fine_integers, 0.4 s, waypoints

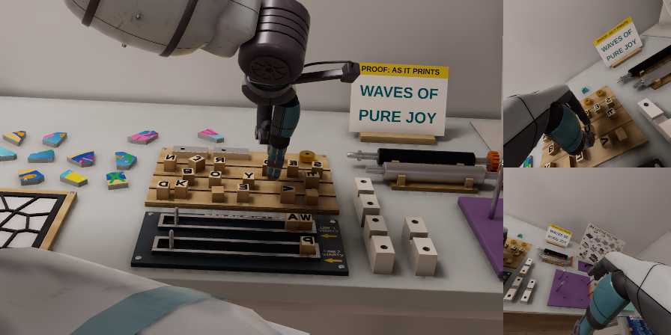R 774 -385 312, 0 0 -100, 100 0 0, 119, tips 21 -14 152, 30 130 154, 6 130 155. L 892 19 59, 0 0 -100, -91 -42 0, 5, tips 21 -40 153, 24 -77 154, 9 -54 86. Camera 26 -273 502, 84 32 -45, 37 -93 5
77434,-38493,31248,-22206,-22218,-1,11900,2128,-1355,15192,2995,12956,15361,573,13025,15452,89250,1865,5882,-26429,16942,-4,524,2117,-3989,15261,2429,-7708,15449,882,-5397,8553

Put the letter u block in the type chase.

77395,-38513,31269,-22215,-22219,-13,11900,2125,-1353,15192,2996,12954,15362,572,13023,15453,81274,-2493,7165,-26137,17463,-64,0,2241,-5049,14975,2530,-6760,15183,878,-5414,7957
